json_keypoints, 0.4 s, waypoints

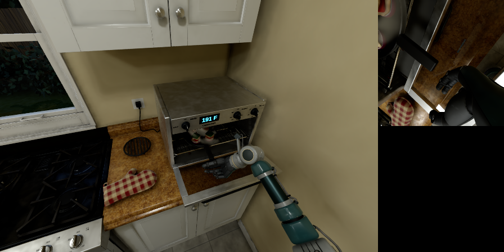R 516 -204 1053, 24 93 -27, 24 -32 -92, 40, tips 15 19 124, 23 74 125, 6 74 125, -10 40 66, -21 39 59. Base. Head -14 37. Camera 137 -26 1616, 77 -19 -61, -25 -97 0
{"arm": {"points": [487.6, -316.3, 1085.1, 508.9, -194.5, 1080.8, 523.2, -213.7, 1025.8], "thumb": [14.9, 19.1, 124.4], "index": [23.4, 74.0, 125.0], "middle": [6.2, 74.3, 125.3], "ring": [-9.8, 40.5, 65.9], "little": [-21.0, 39.4, 59.1]}, "base": [0.0, 0.0, 0.000], "head": [-0.248, 0.651]}

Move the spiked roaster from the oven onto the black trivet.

{"arm": {"points": [512.1, -311.4, 1051.0, 510.6, -191.5, 1081.7, 516.3, -191.3, 1021.6], "thumb": [14.8, 19.9, 123.8], "ring": [-9.8, 40.5, 66.1], "little": [-20.7, 39.4, 59.1]}}
